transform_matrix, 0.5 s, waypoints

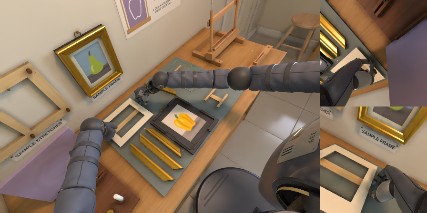R 687 76 25, -3 25 -97, 99 12 0, 6, tips 14 32 124, 15 62 126, 6 44 75, -10 40 66, -21 39 59. L 691 307 77, 90 -2 -44, 43 26 87, 0, tips 33 -78 95, 31 -109 122, 6 -40 64, -10 -37 59, -22 -38 55. Base. Camera 197 297 691, 49 -34 -80, -68 -73 -11
right matrix: -0.114 0.993 -0.030 0.687 0.962 0.118 0.247 0.076 0.249 -0.001 -0.968 0.025; gripper: 0.006; thumb: 0.014 0.032 0.124; index: 0.015 0.062 0.126; middle: 0.006 0.044 0.075; ring: -0.010 0.040 0.066; little: -0.021 0.039 0.059
left matrix: -0.095 0.429 0.898 0.691 0.965 0.260 -0.022 0.307 -0.243 0.865 -0.439 0.077; gripper: 0.000; thumb: 0.033 -0.078 0.095; index: 0.031 -0.109 0.122; middle: 0.006 -0.040 0.064; ring: -0.010 -0.037 0.059; little: -0.022 -0.038 0.055
base: 0.000 0.000 0.000

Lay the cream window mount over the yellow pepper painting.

right matrix: -0.117 0.993 -0.031 0.686 0.960 0.121 0.251 0.080 0.253 0.000 -0.968 0.046; gripper: 0.007; thumb: 0.015 0.031 0.124; index: 0.016 0.063 0.125
left matrix: -0.093 0.430 0.898 0.690 0.964 0.264 -0.026 0.303 -0.249 0.863 -0.439 0.097; index: 0.028 -0.110 0.121; ring: -0.010 -0.037 0.060
